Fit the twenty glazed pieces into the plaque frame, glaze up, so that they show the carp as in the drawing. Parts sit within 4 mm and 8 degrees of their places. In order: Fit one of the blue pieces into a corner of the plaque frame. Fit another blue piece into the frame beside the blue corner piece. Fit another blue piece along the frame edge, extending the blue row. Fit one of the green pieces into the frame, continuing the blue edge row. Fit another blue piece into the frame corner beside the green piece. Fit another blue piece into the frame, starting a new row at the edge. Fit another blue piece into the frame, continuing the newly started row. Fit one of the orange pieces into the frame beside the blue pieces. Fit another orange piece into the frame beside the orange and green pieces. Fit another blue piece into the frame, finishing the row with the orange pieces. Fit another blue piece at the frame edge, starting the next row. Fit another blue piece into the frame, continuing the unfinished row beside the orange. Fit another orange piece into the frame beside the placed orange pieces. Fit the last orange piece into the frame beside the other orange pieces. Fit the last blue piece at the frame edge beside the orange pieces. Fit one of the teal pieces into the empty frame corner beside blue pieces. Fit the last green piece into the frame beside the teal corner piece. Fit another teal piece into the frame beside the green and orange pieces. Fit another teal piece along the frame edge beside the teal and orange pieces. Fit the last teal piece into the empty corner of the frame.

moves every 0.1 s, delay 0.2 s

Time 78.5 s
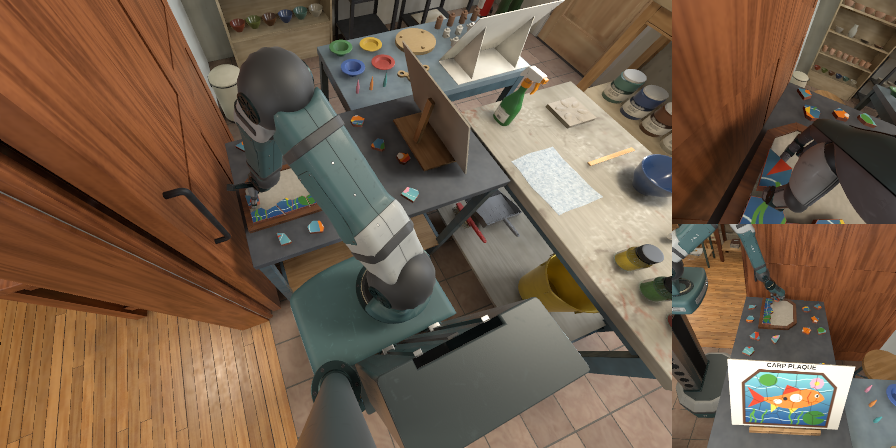C564 R429695366472592474477520595026t515518624i515574625m506544565e480562327

R501501500499503501500
R502502500498506503500
R502502500498507504500
R502502500498506503500
R501504500
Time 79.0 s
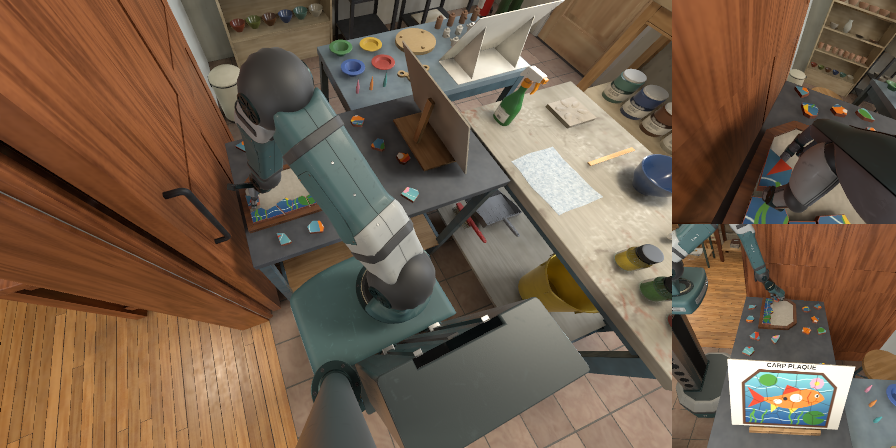C564 R429695366468591474482522596026t515518624i515574625m506544565e479562327

R501506500500501501500
R500506500
R500504500
R500502499t502507499m500500499
R500502499
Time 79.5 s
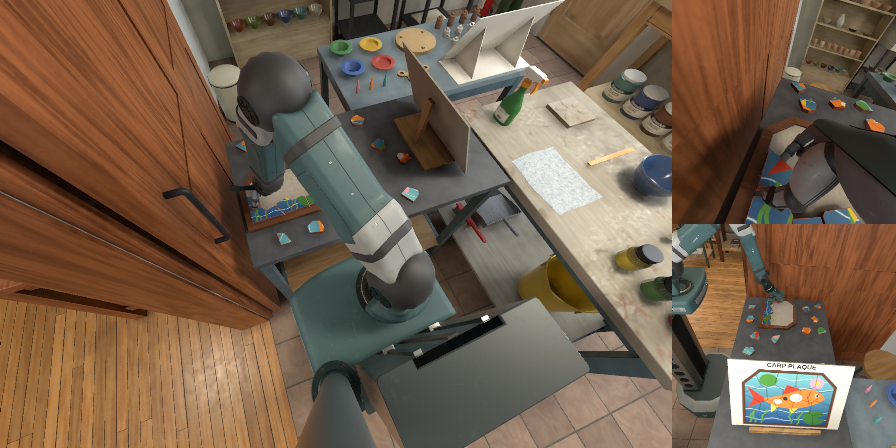C564 R429698366464590474486522596026t515518624i515574625m506544565e479564328

hold
hold
R500500499
hold
R500500500
Rt499506499
